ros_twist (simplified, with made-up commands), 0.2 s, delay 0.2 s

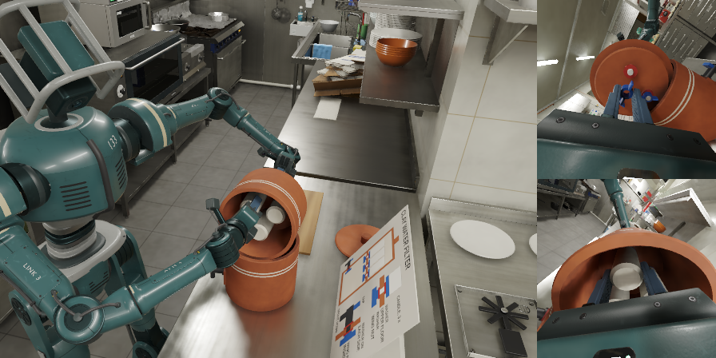R 400 234 284, -27 96 -11, 55 25 80, 48. L 375 401 264, 26 -96 11, -21 -17 -96, 20. Base. Camera 887 -552 919, -42 75 -51, 86 51 4

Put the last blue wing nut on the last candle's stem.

right_twist: {linear: {x: 0.000, y: 0.000, z: 0.000}, angular: {x: 0.00, y: 0.00, z: 0.00}}
right_gripper: {position: 0.039}
left_twist: {linear: {x: 0.002, y: -0.004, z: 0.000}, angular: {x: 0.00, y: 0.00, z: 0.00}}
left_gripper: {position: 0.000}
cmd_vel: {linear: {x: 0.000, y: 0.000}, angular: {z: 0.00}}
